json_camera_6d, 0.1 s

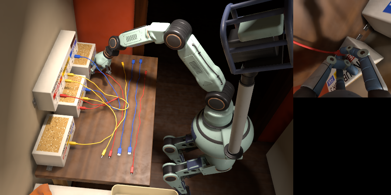R -299 -150 1573, -62 50 61, -78 -46 -41, 18, tips 0 28 102, 10 -4 141, -11 -3 141. Base. Camera 1129, 7 -66 -74
{"arm": {"position": [-0.299, -0.150, 1.573], "rotation": [-0.074, 0.733, -0.676, -0.784, -0.462, -0.415], "gripper": 0.018, "thumb": [0.000, 0.028, 0.102], "index": [0.010, -0.004, 0.141], "middle": [-0.011, -0.003, 0.141]}, "base": [0.000, 0.000, 0.000]}

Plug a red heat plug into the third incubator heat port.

{"arm": {"position": [-0.296, -0.149, 1.574], "rotation": [-0.075, 0.733, -0.676, -0.782, -0.464, -0.416], "gripper": 0.021, "thumb": [0.000, 0.028, 0.102], "index": [-0.014, -0.001, 0.128], "middle": [0.013, -0.002, 0.128]}, "base": [0.000, 0.000, 0.000]}
